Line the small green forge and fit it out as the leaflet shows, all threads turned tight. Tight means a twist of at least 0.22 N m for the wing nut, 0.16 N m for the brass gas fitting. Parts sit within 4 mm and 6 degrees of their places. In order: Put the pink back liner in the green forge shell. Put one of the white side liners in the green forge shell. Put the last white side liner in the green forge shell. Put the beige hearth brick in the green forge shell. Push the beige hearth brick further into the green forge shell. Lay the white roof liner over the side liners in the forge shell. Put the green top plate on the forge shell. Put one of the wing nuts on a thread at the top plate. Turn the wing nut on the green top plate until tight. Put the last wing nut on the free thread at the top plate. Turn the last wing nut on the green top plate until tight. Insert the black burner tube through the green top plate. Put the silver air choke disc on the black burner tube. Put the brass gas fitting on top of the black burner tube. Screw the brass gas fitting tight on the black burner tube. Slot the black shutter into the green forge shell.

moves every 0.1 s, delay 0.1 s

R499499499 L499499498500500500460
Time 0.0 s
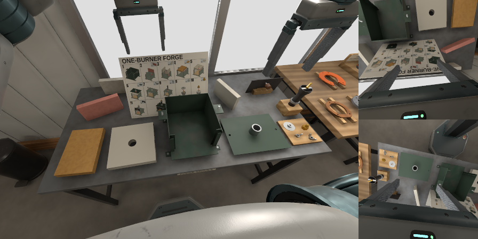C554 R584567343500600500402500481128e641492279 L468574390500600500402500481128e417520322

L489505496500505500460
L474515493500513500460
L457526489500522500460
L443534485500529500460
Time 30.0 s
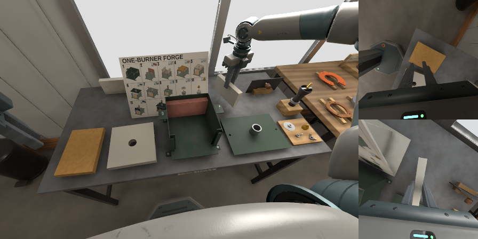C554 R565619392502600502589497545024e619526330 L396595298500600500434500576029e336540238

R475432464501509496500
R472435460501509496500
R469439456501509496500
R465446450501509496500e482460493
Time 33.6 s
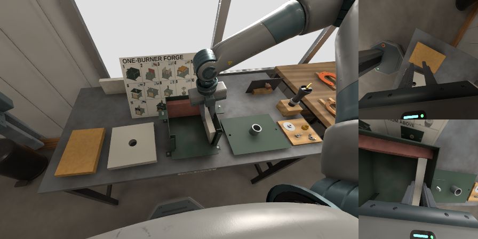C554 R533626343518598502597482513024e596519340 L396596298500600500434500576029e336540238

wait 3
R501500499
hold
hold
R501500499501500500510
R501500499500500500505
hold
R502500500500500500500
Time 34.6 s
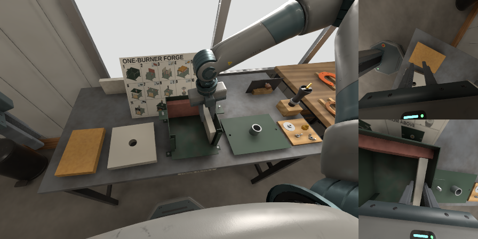C554 R533626343518598502597482513029e596519340 L396596298500600500434500576029e336540239

R501497500
R500490499
R499484499
R498481499
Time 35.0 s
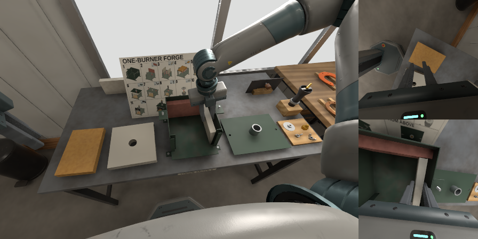C554 R533625343518598502597482513029e596517340 L396596298500600500434500576029e336540238

R496474499
R494462499
R494453498e500472488
R496450498e502470485
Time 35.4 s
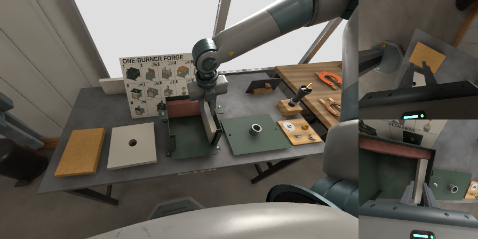C554 R531615343518598503597482513029e596511337 L396596298500600500434500576029e336540238

R499450498
R500449499
R501454500
R501464500
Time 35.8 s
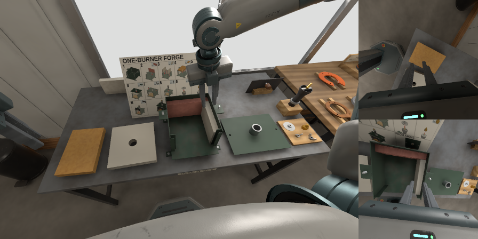C554 R531598342518598503597482513029e598501331 L396595298500600500434500576029e336540239

R501477499
hold
hold
hold
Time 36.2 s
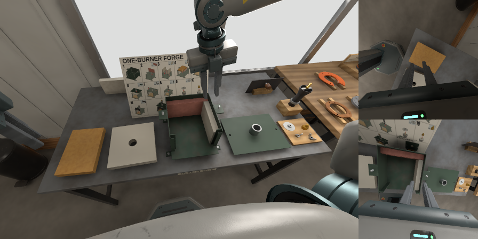C554 R530590342518598503597482513029e599499330 L396595298500600500434500576029e336540239

hold
B504500498
B514502491
B525503483
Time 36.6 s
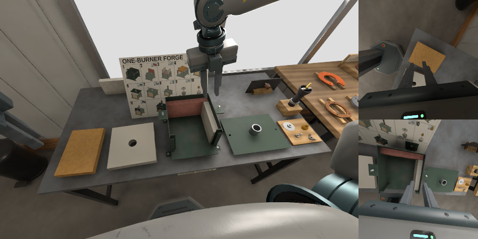C554 R530590343518598503597482513029e599499331 L396595298500600501434499576029e336540240

B530503480
B525502484
B513501492
R503496493
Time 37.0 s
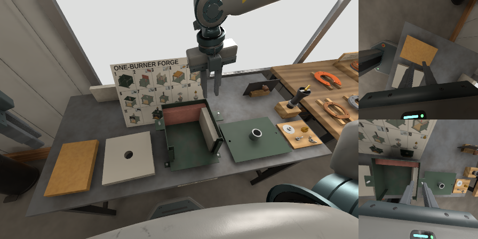C554 R531591342518598502597482513029e600499327 L396596297500600499434501576029e337540236

hold
hold
hold
hold
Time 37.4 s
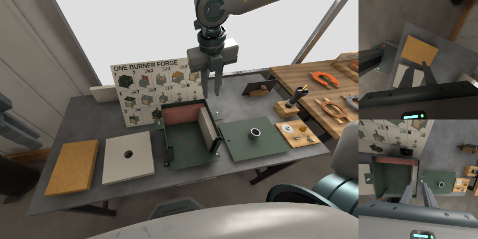C554 R530590343518598503597482513029e599499331 L396595298500600501434500576029e336540239

hold
hold
hold
hold
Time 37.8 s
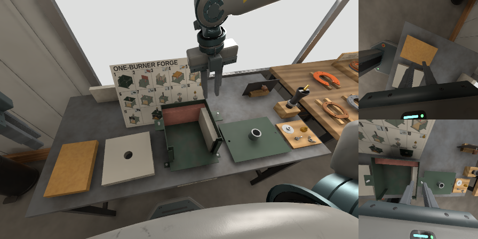C554 R531590342518598503597482513029e599499330 L396595298500600500434500576029e336540239

hold
hold
R518496497500505501500 L502501517500503500512
R537492495500511503500 L503504534500505500500
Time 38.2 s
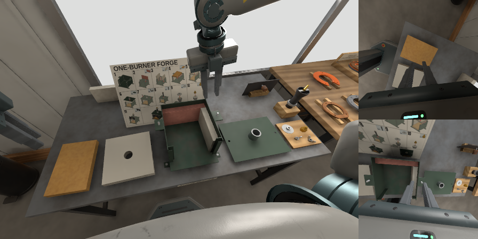C554 R532590342518598502598482512029e600499329 L396595299500600500435500576039e337540240

R557490494500517505500 L505506554500508500500
R569491493500520506500e576519459 L506508566500510501500
R575493492500522506500e579525451 L506510572500511501500
R577496491500522506500e577533446 L504512575501511501500
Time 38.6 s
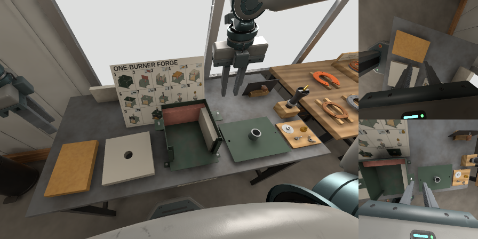C554 R552587340512599499599488491029e624505316 L397598319500600499443501582041e340539257

R576500491501522505500e574542443 L504513575501511500500
R575505492501522505500e567555444 L503513575501511500500e526501556
R572511493501522505500e558563446 L504514575501511500500e530502556
R567515494501521504500 L504515576502512501500e533504555
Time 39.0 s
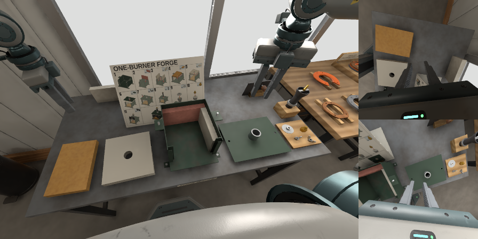C554 R577588338504600498594496466029e649522296 L398603345501600499455502589041e349539276

R557518495502518503500 L504516575502512501500e536506554
R544517495502514502500 L503517575502512501500e540508554
R527512497 L502518574502511501500e545510555
R512505498501504500500 L502519573501511501500e550511553
